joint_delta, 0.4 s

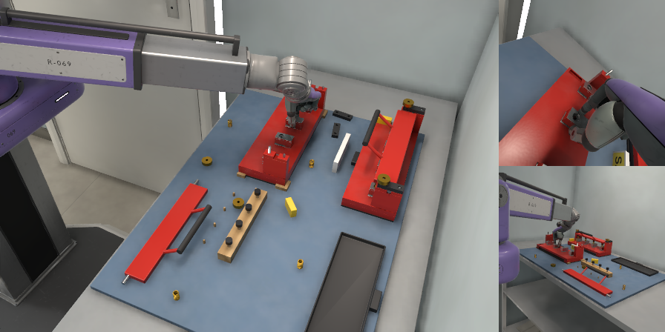R joints -30 81 195 35 -68 -75, 609 439 64, 1 -1 -100, -8 100 -1, 3, tips 16 30 123, 16 64 123, 7 32 70, -8 28 65, -17 31 56. Torso joints 668. Base. Camera 941 -473 820, -33 64 -69, 89 46 0

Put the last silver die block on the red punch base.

R500503500500498501504t500497500i500504501m500500500r500501500l500499500
